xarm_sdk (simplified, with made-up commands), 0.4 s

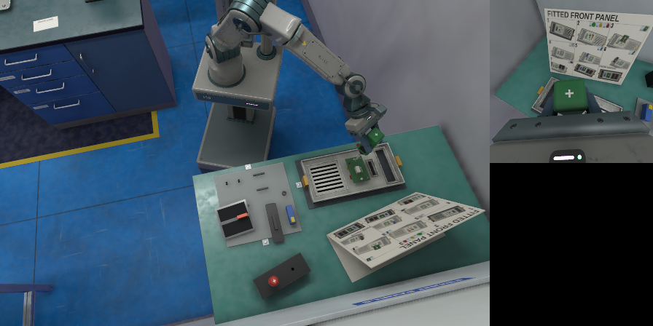R 380 574 266, 43 57 -70, 80 -60 0, 42. Base. Camera 878 271 1176, -36 -10 -93, -19 98 -3
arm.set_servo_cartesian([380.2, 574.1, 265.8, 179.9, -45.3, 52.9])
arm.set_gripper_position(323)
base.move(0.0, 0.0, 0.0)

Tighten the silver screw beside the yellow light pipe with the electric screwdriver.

arm.set_servo_cartesian([351.1, 585.8, 227.3, 180.0, -45.4, 53.9])
arm.set_gripper_position(230)
